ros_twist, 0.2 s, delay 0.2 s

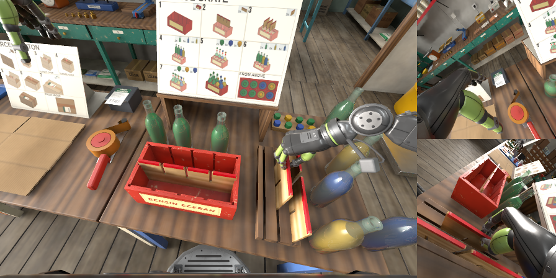R 367 -234 140, 0 0 -100, 18 98 0, 1, tips 15 38 124, 23 54 125, 7 54 125, -10 40 60, -21 40 54. L 522 387 416, 0 0 -100, -100 -1 0, 96, tips 15 12 123, 21 -106 124, 4 -106 125, -13 -107 122, -28 -104 102. Base. Head 0 52. Camera 98 0 602, 62 0 -79, 0 -100 0

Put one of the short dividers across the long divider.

right_twist: {linear: {x: 0.000, y: 0.061, z: 0.207}, angular: {x: 0.00, y: 0.00, z: 0.00}}
right_gripper: {position: 0.000}
right_thumb: {thumb_x: 0.000, thumb_y: 0.000, thumb_z: 0.000}
right_index: {index_x: 0.000, index_y: 0.000, index_z: 0.000}
right_middle: {middle_x: 0.000, middle_y: 0.000, middle_z: 0.000}
right_ring: {ring_x: 0.000, ring_y: 0.005, ring_z: -0.003}
right_little: {little_x: -0.002, little_y: 0.006, little_z: -0.009}
left_twist: {linear: {x: 0.000, y: -0.002, z: 0.001}, angular: {x: 0.00, y: 0.00, z: 0.00}}
left_gripper: {position: 0.096}
left_thumb: {thumb_x: 0.000, thumb_y: 0.000, thumb_z: 0.000}
left_index: {index_x: 0.000, index_y: 0.000, index_z: 0.000}
left_middle: {middle_x: 0.000, middle_y: 0.000, middle_z: 0.000}
left_ring: {ring_x: 0.000, ring_y: 0.000, ring_z: 0.000}
left_little: {little_x: 0.000, little_y: 0.000, little_z: 0.000}
cmd_vel: {linear: {x: 0.000, y: 0.000}, angular: {z: 0.00}}
head: {pan: 0.00, tilt: 0.00}
